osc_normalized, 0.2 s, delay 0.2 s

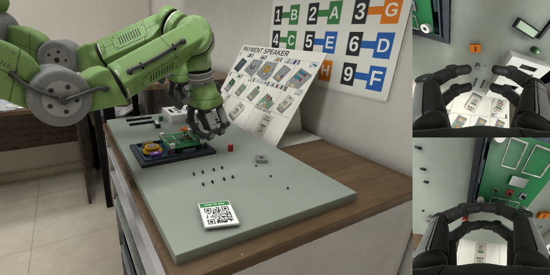R 553 -78 918, 18 6 -98, -31 95 0, 0, tips 18 -5 129, 18 7 129, -18 6 131, -18 -5 131. L 563 106 950, 22 7 -97, -32 95 0, 31, tips 19 24 131, 18 -23 131, -18 -24 131, -18 24 131. Base. Camera 272 -703 1184, 37 85 -36, 92 -40 1

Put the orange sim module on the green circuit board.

[0.120, -0.109, 0.029, 0.004, -0.006, 0.226, 0.61, 0.000, -0.117, 0.023, 0.000, 0.122, 0.022, 0.000, 0.144, 0.025, 0.000, -0.138, 0.025, -0.002, -0.031, -0.081, 0.021, -0.052, 0.001, 0.51, 0.000, 0.000, 0.000, 0.000, 0.000, 0.000, 0.000, 0.000, 0.000, 0.000, 0.000, 0.000, 0.000, 0.000, 0.000]
